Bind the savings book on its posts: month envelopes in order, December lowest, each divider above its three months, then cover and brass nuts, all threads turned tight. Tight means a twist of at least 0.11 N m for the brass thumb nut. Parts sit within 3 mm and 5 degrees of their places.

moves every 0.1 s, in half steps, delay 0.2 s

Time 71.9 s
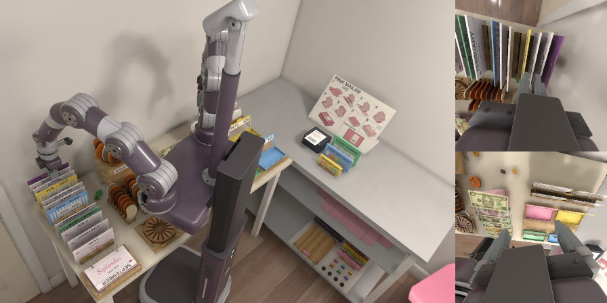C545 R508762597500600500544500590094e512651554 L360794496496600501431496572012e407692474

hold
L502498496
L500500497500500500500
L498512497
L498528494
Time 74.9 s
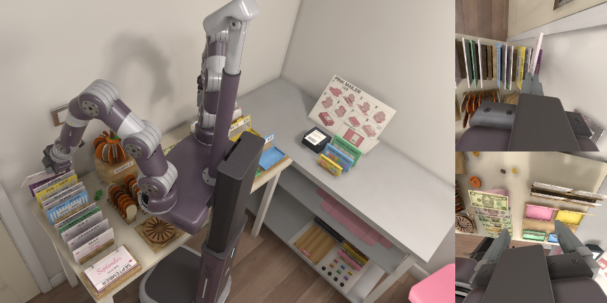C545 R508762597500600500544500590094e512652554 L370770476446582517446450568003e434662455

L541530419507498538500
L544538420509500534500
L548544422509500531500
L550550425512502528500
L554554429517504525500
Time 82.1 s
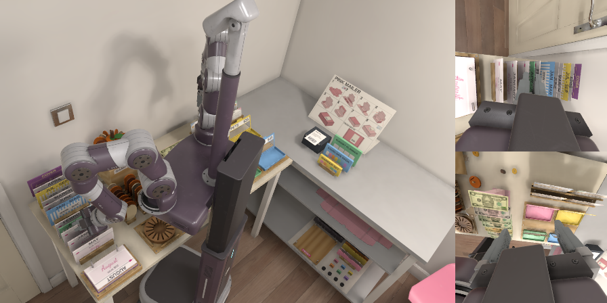C545 R508762597500600501544499590094e512651554 L398798443437577511450449569012e420687432

L505538542492500451500
L504540538493500449500
L500542533493500449500
L492540529493502452500
L485528520496502462500
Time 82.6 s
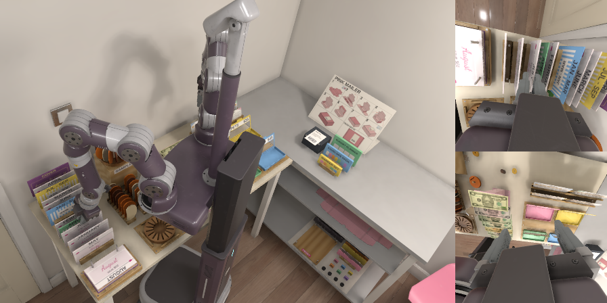C545 R508762597500600500544500590094e512651554 L399809455478598503433483572012e414684452

L482516512497500474500
L490508503499500486500
hold
hold
L502498499
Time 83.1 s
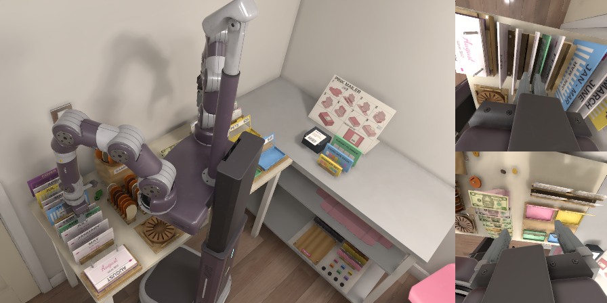C545 R508762597500600500544500590094e512651554 L395814458500600500431500573012e409689455

hold
L502502499
L502516499
L502530499
L502534499
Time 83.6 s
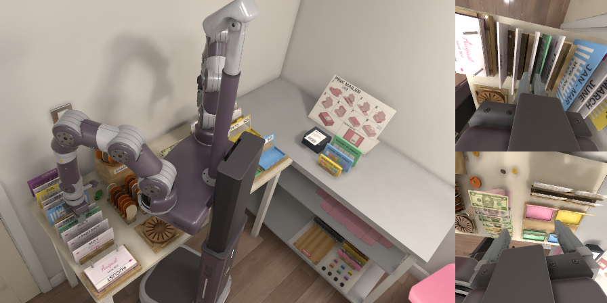C545 R508762597500600500544500590094e512651554 L395816458500600500431500573012e409690455

L502528499
Re501500502 L502518499e501520502
L502510499500500500488e503512500
Re501500502 L502504499e506508501
L502502499e504506499
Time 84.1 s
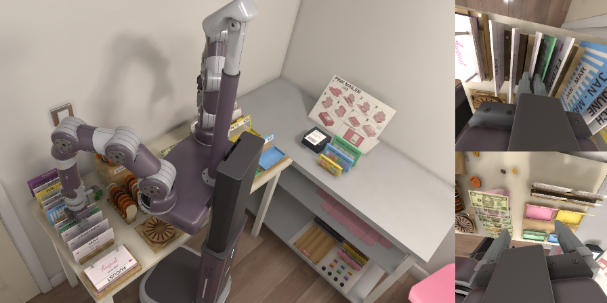C545 R508762597500600500544500590094e512651554 L395823458500600500431500573003e407697455

Le502504499
hold
hold
hold
hold
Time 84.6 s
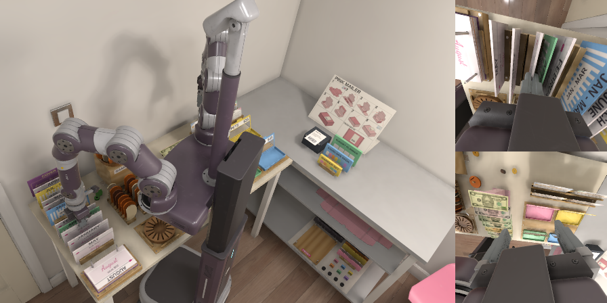C545 R508762597500600500544500590094e512651554 L395823458500600500431500572003e408697455

L502484499
L502464499
L500442500
L500426500
L502418499
L502416499501500502500
